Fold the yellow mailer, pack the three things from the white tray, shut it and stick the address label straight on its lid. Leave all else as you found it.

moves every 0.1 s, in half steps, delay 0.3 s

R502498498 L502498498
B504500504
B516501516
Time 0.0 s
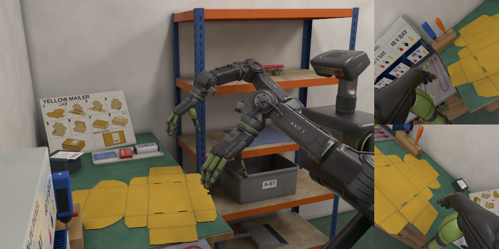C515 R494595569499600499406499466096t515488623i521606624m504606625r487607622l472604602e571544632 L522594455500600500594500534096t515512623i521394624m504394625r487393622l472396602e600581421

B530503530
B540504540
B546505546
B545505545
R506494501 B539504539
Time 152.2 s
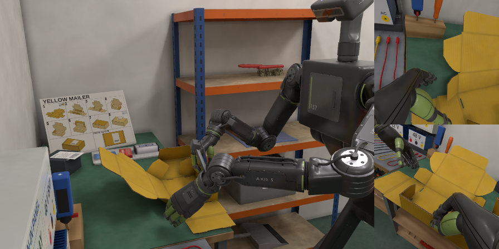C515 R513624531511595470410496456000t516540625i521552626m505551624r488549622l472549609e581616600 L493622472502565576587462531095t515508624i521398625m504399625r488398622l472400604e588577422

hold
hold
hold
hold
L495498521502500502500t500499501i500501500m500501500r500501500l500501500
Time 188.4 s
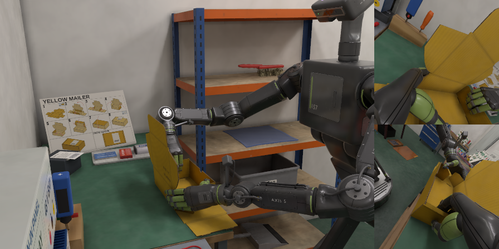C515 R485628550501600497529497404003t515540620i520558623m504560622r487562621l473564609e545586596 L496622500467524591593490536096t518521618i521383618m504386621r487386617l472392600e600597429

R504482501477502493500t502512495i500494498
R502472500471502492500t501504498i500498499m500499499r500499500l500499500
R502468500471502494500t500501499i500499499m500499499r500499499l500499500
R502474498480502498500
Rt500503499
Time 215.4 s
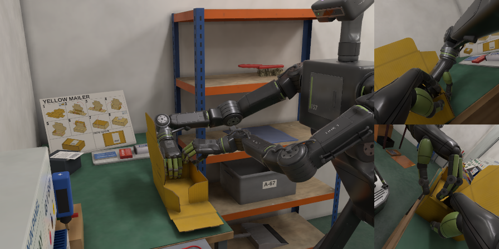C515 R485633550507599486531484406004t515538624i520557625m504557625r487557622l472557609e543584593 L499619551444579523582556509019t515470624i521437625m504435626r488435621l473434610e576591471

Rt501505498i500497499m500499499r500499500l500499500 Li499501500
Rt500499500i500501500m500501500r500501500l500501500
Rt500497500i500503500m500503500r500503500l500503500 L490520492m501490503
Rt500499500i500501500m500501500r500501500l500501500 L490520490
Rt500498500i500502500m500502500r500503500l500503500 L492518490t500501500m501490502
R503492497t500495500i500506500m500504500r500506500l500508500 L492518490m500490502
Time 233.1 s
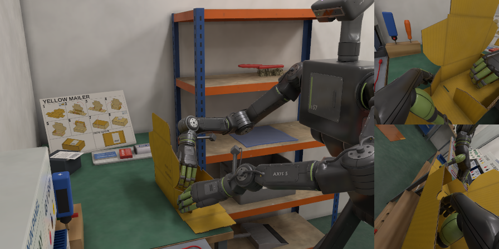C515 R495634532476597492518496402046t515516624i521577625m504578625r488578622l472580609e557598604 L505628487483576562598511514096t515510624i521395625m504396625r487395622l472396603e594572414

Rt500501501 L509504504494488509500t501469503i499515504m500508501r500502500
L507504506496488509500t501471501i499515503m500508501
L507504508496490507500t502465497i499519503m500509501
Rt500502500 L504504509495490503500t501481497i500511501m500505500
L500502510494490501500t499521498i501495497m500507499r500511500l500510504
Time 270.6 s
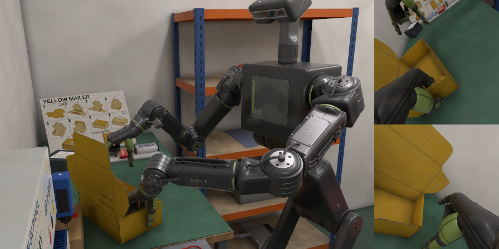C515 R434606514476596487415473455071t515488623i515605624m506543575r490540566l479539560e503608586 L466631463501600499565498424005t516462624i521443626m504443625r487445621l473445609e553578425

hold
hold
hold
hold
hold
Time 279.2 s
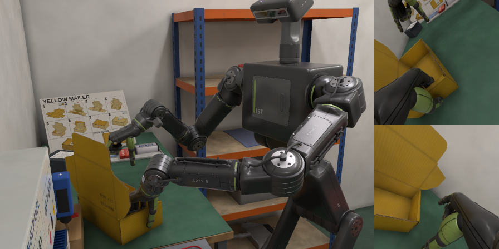C515 R436606520476596488411473462070t515489623i515605624m506543575r490540566l479539560e504608587 L467631463501600498565498424005t515462624i521443626m504443625r488445621l473445609e553578426

R510504586495536495500t500502501 L502498539500520500500
R510504586495538495500t500507502i500495502m500500499l500500499 L504498540500520502500
R510504586495538495500t500502500i500497500 L503496542500522502500r500502499l500501500
R512504587497536495500t500507502i500492502r500501499 L504498540500522500500
R512504587497536495500t500500499i500499500r500501500 L502498537500520500500t499480492i498512495m501503498r500502499
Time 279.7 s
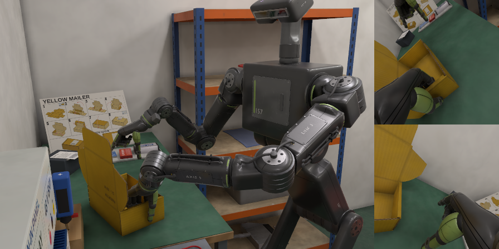C515 R438608545477597490403476496066t515492624i515603625m506543575r490540566l479539560e514611596 L467631473501600498552498415004t516462624i523443626m503444625r489446620l473446609e549578431

R510504586495538495500t500504501i500494501r500500499 L503496523t500493498i499504499m500501500r500501500l501500500
R510504584495536495500t499499499i499501499m500500501r500500501 L505490507500504500500t500501500i500499500m500499500r500499500l500498500
R510504584497536495500t500504501i500495501m500500499r500500499 L503460497t500503500i501497500m499497500r500497500l500497500
R510502584497536495500t500500499i500502499m500500501r500500501 L503426497t499500500i501500500m500499500r500499500l500499500
R512504587495536495500t500504501i500494501m500500499r500500499 L505414495502494500500t500501500i500498500m500498500r500498500l500497500e497460475
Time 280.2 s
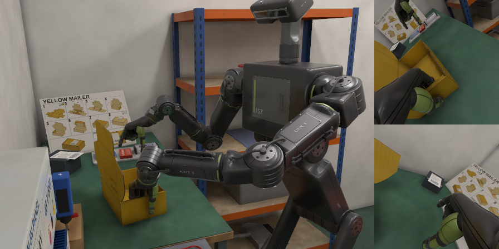C515 R440610569479597492407482532056t516497625i515595626m506543574r490540565l478539559e523613601 L467631482500600498539498408005t516463624i522443626m504443625r488445620l473447609e545578437

R511504588495538495500t500500499i500501499m500500501r500500501 L506420493504488499500t500505500i500494500m500494500r500494500l500492500
R510504586495538495500t500503500i500497500m500500499r499500500e504494511 L511440488509478498500t500515499i499487499m500487500r500486501l500485500
R510504584495536495500t500511501i500490501m500500497r500500497l501501498 L514464483511470498500t499505499i499496499m500496500r500494501l500492500
R510502586497536495500t500499500i500500499m500501500r500500501l501500500 L517480477511466498500t499510500i499492500m501491501r499489501l500490500
R510502586497536495500t500506500i500494500m500500499r500500499l500500499 L517484479513464499500t499504500m501496500r499495500l500493500
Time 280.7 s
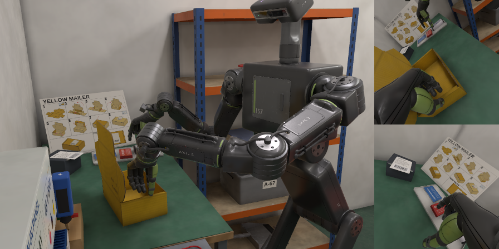C515 R443612593481598494423489563052t515500625i515592626m506543574r490540566l478539559e528614603 L467612480501600500544500410014t516467625i523438626m503438625r488440620l473440609e545571432

R510502586495536495500t500495498i500506498m500500502r500500502l500500502 L516486481513464499500t500506500i499493500m501493500r499493500l500491500
R510504586495536495500t500502499i500496500m500499500r500500499l500501500 L516486481513466499500t500503500i499497499
R510504586497536495500t500497499i500504499m500500502r500500501l500500501 L517488479513466499500t500503500i499497499m500496500r500496500l500496500
R511502580497534495500i500502500m500500501 L517488479511466498500t500504500i500497500m500496500r500496500l500497500
R508500549498522498500 L517488479511466498500
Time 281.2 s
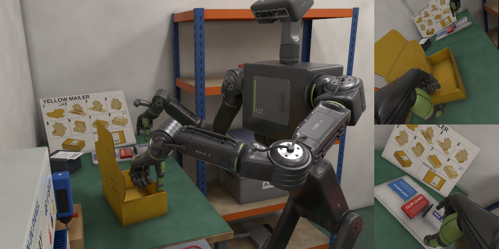C515 R445614618485599495448497585046t516505625i515588626m506543573r490540565l479539559e527612605 L471607475500599512571508430037t515479624i521427626m504427625r487427621l473425609e554572422

R503498515 L517486479513466499500t500504500i500497500m500497500r500497500l500497500
Re500496508 L517486479513466499500
L517488479511466498500t500503500i500497500m500498500r500497500l500497500
L518488481511466498500
L516486481513466499500t500503500i500497500m500497500r500497500l500497500
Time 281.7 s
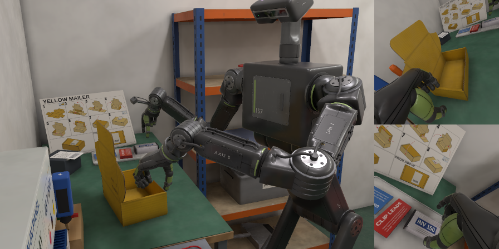C515 R446615631487599495466500594049t516503624i515591625m506543574r490540566l478539560e524610607 L475604470496597523590514458046t515484624i521423625m504422625r487422621l473420609e564574414

L516488481513464499500m500498500e528502486
L516488481513464499500t500503500i500497500m500497500r500497500l500497500
L518488481513466499500r500498500
L519488480511466498500t500502500i500497500m500497500r500498500l500498500
L519488480511466498500m500498500
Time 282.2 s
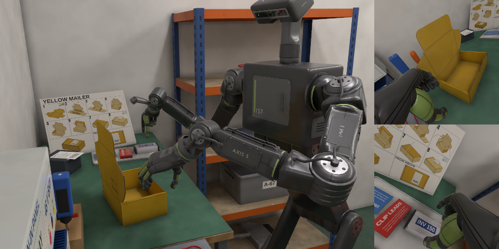C515 R446615631487599495466500594049t516503624i515591625m506543574r490540566l478539560e525610608 L479601465487594532599515496054t515487624i521419625m504419625r487418621l473416609e574576409

L516486481513466499500t500503500i500498500m500497500r500497500l500498500
L516488483513466497500r500498500
L516488481511466498500t500503500i500498500m500498500r500497500l500498500
L519488480511466498500i500498500
L518488481511468498500m500499500l500499500
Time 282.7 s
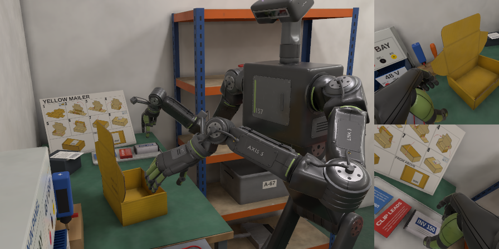C515 R446615631487599495466500594049t516503624i515591625m506543574r490540566l478539560e525610608 L483597460477590537595512529060t515491624i521416625m504415625r487415621l473413609e580579408

L512492490506480499500
hold
hold
R500528500
R500556498t499501500i500499500
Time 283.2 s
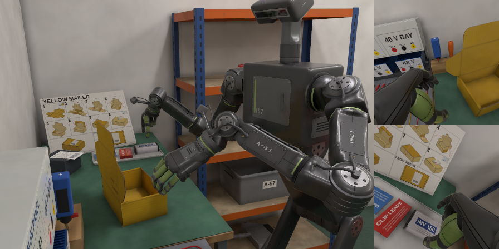C515 R446615631487599495466500594049t516503624i515591625m506543574r490540566l478539560e525610608 L486595456470588537586508550063t514492624i521414625m504414625r487413621l473411609e582581408

R502560498
R500548498500500500500 L502498498
R500540498t500505500i500495500m500500499r500500499l501500499
R502530500t500501500i500499500m500501500r500501500l501500500
R504516501m500501500r500500501
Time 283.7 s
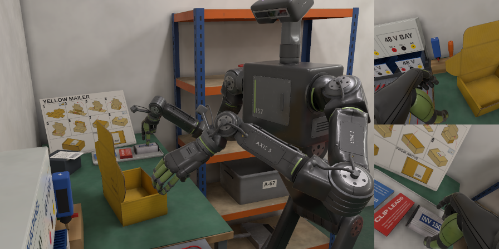C515 R445627631487599495466500594048t515503624i515590625m506543574r490540566l478539560e529613604 L486596456470588537586508550063t514492624i521414625m504414625r487413621l473411609e582581408

Rm500500501r500500501
hold
R502496498t500505500i500494500
Rt500511500i500488500
Rt500511500
Rt500502500i500498500m500500499r500500499
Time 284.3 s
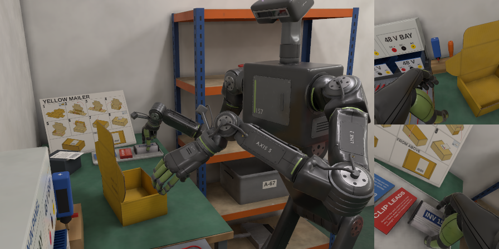C515 R445632631487599495466500594046t515505624i515589625m506544575r490540566l479539560e531614603 L485596456470588537586508550063t514492624i521414625m504414625r487413621l473411609e582581408

Rt501507499i501493499m500500497r500500498l500500498
Rt501516498i501484498r500500497l500500497
Rt501520497i502481497m500500497r500500497
Rt501523496i502477496m500500497r500500497l501500497
Rm500500497r500500497
Rm500500497r500500497l501501498
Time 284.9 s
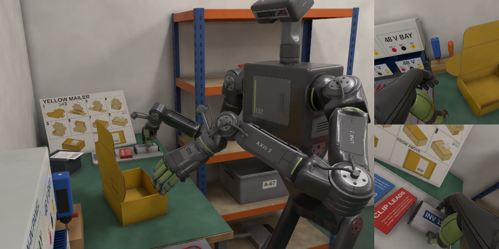C515 R445632631487599495466500594034t515512624i515580625m506544572r490540564l479539557e531614603 L485596456470588537586508550063t514492624i521414625m504414625r487413621l473411609e582581408

Rm500500497r500500497l500500498
hold
Rm500500497r500501497l500500498
R502496500
R502494500m500500497l500501498
hold
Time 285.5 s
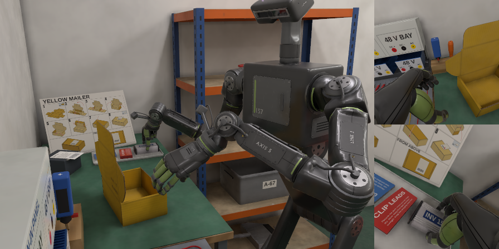C515 R445632631487599495466500594034t515513624i515580625m506544567r491540559l479539554e531614603 L485596456470588537586508550063t514492624i521414625m504414625r487413621l473411609e582581408

Rm500501498r499501499l500501499
hold
hold
R502478500r500501499l500501499
R502460500
R502442498e480484518
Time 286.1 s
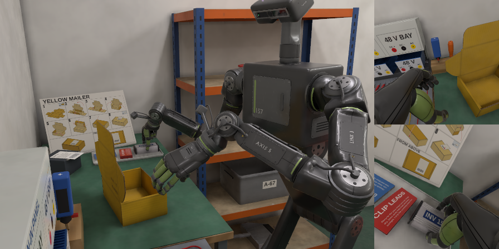C515 R445631631487599495466500594034t515513624i515580625m506545563r490541557l478541551e531614603 L485596456470588537586508550063t514492624i521414625m504414625r487413621l473411609e582581408

R504432499
R504452499
R502482498
hold
R502496500
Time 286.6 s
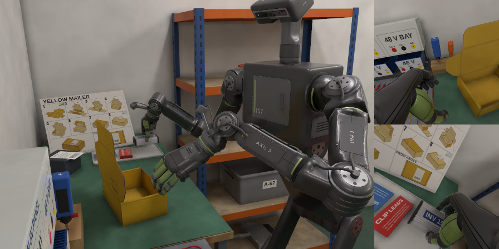C515 R445619631486599495466500594034t515513624i515580625m506545563r490542556l478542551e527612606 L485596456470588537586508550063t514492624i521414625m504414625r487413621l473411609e582581408

R502494492500498500500
R497490456500486500500
R491484418500472500500
R491482400500466500500
R490482397500464500500
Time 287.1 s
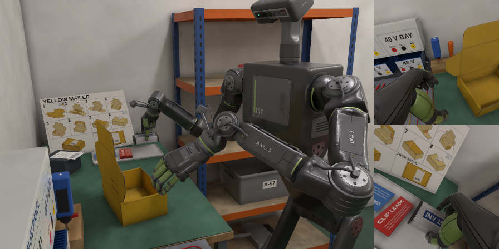C515 R445618629487599495464500593034t515513624i515580625m506545563r490542556l478542551e526611606 L485596456470588537586508550063t514492624i521414625m504414625r487413621l473411609e582581408

R489482399500466500500e486502489
R491482400498466500500e482498490
R489482399498466500500
R489482401500464500500
R489482399500464502500
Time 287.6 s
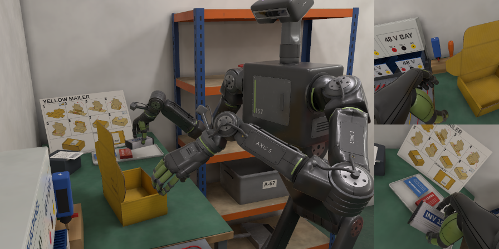C515 R442615602489599492437500577034t515513624i515580625m506545563r490542556l478542551e523612602 L485596456470588537586508550063t514492624i521414625m504414625r487413621l473411609e582581408

R489482399498466502500
R489482399498466500500
R491482400498466500500
R493482402498464500500
R494482405500464500500
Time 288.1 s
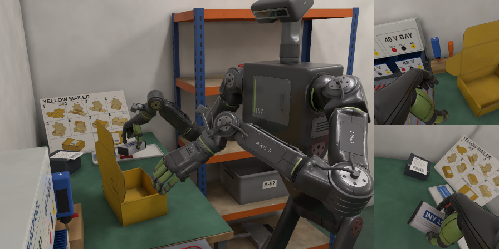C515 R438610571493599488413500550034t515513624i515580625m506545563r490542556l478542551e514611595 L485596456470588537586508550063t514492624i521414625m504414625r487413621l473411609e582581408

R499486410500466500500
R506488417498466502500
R511490421498464502500
R516492426500464500500
R519494432500466500500e487496485
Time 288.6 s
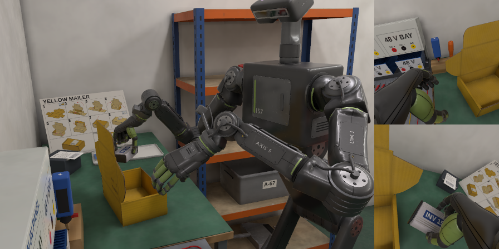C515 R437607548497599487402500521034t515513624i515580625m506545563r490542556l478542551e506610587 L485596456470588537586508550063t514492624i521414625m504414625r487413621l473411609e582581408

R523494433498466500500
R524496436498464500500
R526496438498464500500
R526498438498464500500
R526500436500466500500
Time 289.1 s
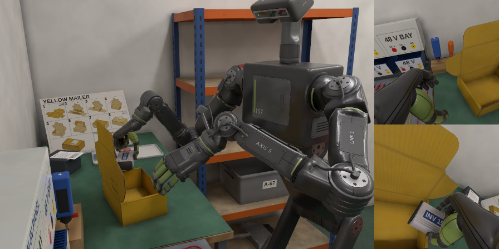C515 R442606526502599487401500484034t515513624i515580625m506545563r490542556l478542551e502609580 L485596456470588537586508550063t514492624i521414625m504414625r487413621l473411609e582581408

R525512434500470502500
R522530435498474502500
R516550446498484500500
R510564463
R506572483
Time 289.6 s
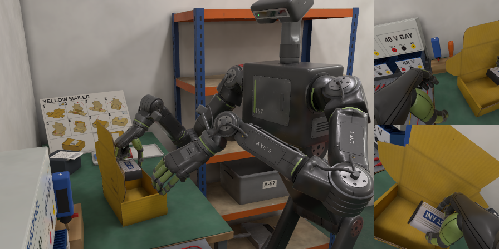C515 R448609510506599488410500457034t515513624i515580625m506545563r490542556l478542551e501609575 L485596456470588537586508550063t514492624i521414625m504414625r487413621l473411609e582581408

R503570495
R502556500
R502540502t501517498i502482498r500501500
R502520502t500506500i500494500
R502504500t500499500i500501500r500499500
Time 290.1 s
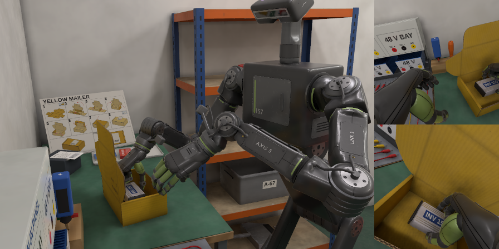C515 R450627503507599488412500453034t515513624i515580625m506545563r490542556l478542551e509614574 L486596456470588537586508550063t514492624i521414625m504414625r487413621l473411609e582581408

Rt500497500i500503500r500499500
Rt500495500i500505500
Rt500493500i500507500m500499505r500499504l501498502
Rt500495500i500505500m500498507l500498505
Ri500502500m500498508r500499507l500499504
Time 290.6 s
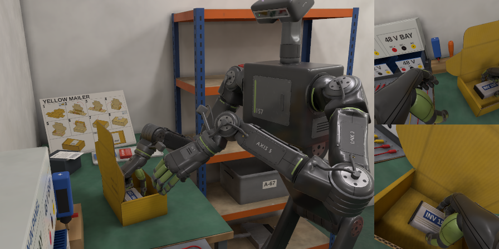C515 R450631503506599487412500453038t515511624i515583625m506545563r490542556l478542550e511615575 L486596456470588537586508550063t514492624i521414625m504414625r487413621l473411609e582581408

Rm500500506l500499506
Rt500501500m500501504r500500504
Rl501499504
Rm500500502r500500502
Rm500500501
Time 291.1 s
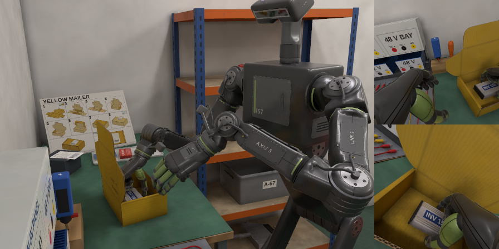C515 R450632503507599487412500453045t515505624i515588625m506543572r490540563l478539557e511615575 L486596456470588537586508550063t514492624i521414625m504414625r487413621l473411609e582581408

hold
Rr500500501
R502498502
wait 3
R502458500
R503418505
R500406518
R496416536
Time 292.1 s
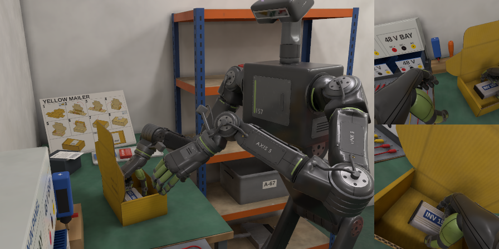C515 R450632503507599487412500453045t515506624i515588625m506544574r490540566l479539559e511615576 L486596456470588537586508550063t514492624i521414625m504414625r487413621l473411609e582581408

R482442562
R469470585
R461488596
R456496597500502500500t500499500
R457498595502508500500
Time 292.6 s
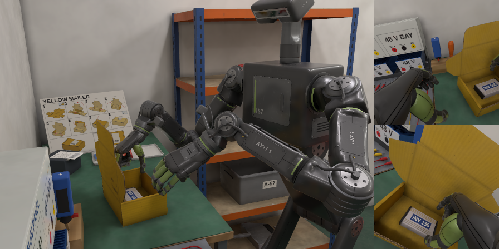C515 R448611511506599487412499453045t515506624i515588625m506544574r490540566l479539559e503610577 L486596456470588537586508550063t514492624i521414625m504414625r487413621l473411609e582581408

R457498593502514500500i500501500
R460500588502522498500
R464500582504530499500t500499500
R469500575504536499500i500501500
R474500564504536501500t500498500i500502500
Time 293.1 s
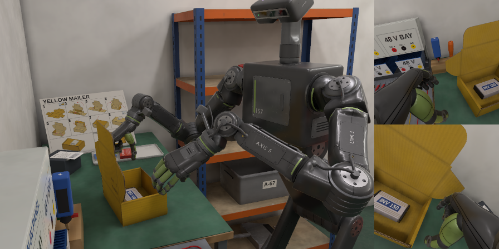C515 R436610537506599487409500458045t515505624i515588625m506544574r490540566l479539559e503606592 L485596456470588537586508550063t514492624i521414625m504414625r487413621l473411609e582581408

R477500558504536501500
R478500555504536499500t500498500
R478500553504536499500
R478500553504536499500t500498500i500501500
R478500555504536501500
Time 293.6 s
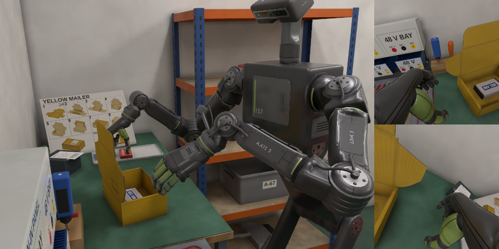C515 R426611557503599489401502489048t515504624i515590625m506544574r490540566l479539559e504604598 L485596456470588537586508550063t514492624i521414625m504414625r487413621l473411609e582581408

R478500555504536501500i500502500
R480500555504536499500
R478500553504536499500t500498500
R478500553504536499500
R478500553504534499500i500501500
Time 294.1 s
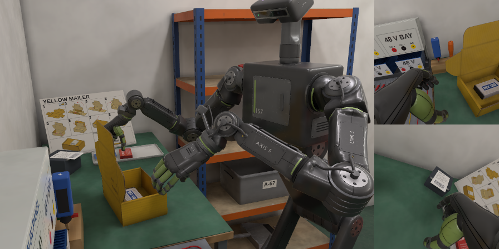C515 R419612572501600491403503524050t515502624i515591625m506544574r490540566l479539559e503603598 L485596456470588537586508550063t514492624i521414625m504414625r487413621l473411609e582581408

R480500555504534501500
R480500555504536501500t500499500i500502500
R478500555504536499500
R478498553504536499500t500498500i500502500
R478498553504536501500
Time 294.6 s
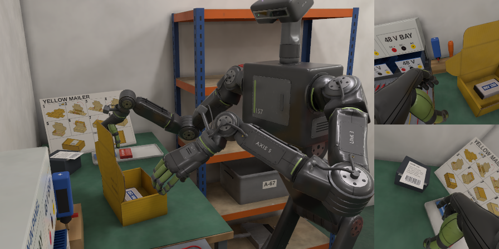C515 R412613588500600494416503555053t515500624i515593626m506544574r490540566l479539559e499599597 L485596456470588537586508550063t514492624i521414625m504414625r487413621l473411609e582581408

R478500555504536501500
R478500555504536499500
R478500553504536499500t501499500i501501500
R478498553504536501500
R481498551504532501500i500501500
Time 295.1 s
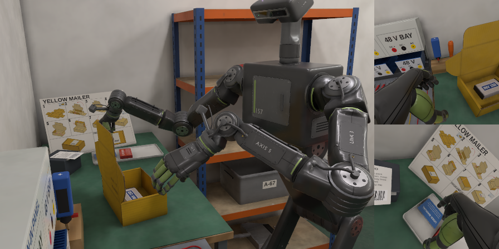C515 R405614603499600497440502580056t514498624i515596625m506544574r490540566l479539559e492594595 L485596456470588537586508550063t514492624i521414625m504414625r487413621l473411609e582581408

R489498530502520500500
R498496508
R504496499
hold
R504504499
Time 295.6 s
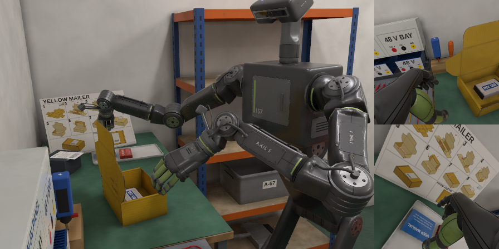C515 R399615616500600499466501594058t515497624i515597625m506544574r490540566l479539559e484584592 L485596456470588537586508550063t514492624i521414625m504414625r487413621l473411609e582581408

R503532497
R503562497
R503568497
R503560497t499501500
R503546497t500506501i501495501m500500499r500500499
